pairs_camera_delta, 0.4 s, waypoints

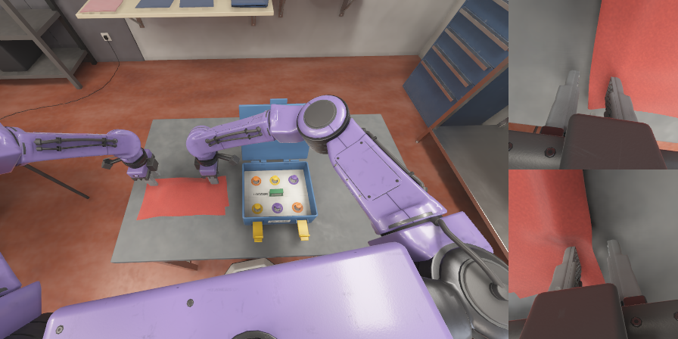R -147 27 744, 0 51 86, -3 -86 51, 31. L -370 33 739, 0 51 86, 3 86 -51, 30. Base. Head -10 60. Camera 677, 0 -50 -87

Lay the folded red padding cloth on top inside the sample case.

R: position x=-1 y=-22 z=+12 rotation rx=+0.3 ry=-0.5 rz=+0.2 grip=-1 | L: position x=-1 y=-22 z=+12 rotation rx=+0.4 ry=+0.3 rz=+0.0 grip=-1 | base forward=+0 left=+0 turn_left=+0.0
